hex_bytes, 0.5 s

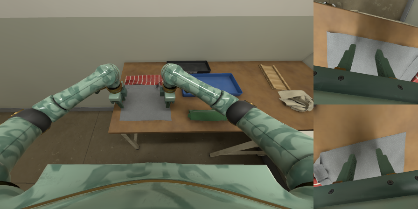R 61 500 328, 0 100 0, 2 0 -100, 43. L -195 501 326, -1 100 0, 0 0 100, 43. Base. Head 0 58. Camera 545, 0 85 53, 100 0 0

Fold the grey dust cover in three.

80381B80E7F88078059BF8037E180D8008008009C9800800800800800
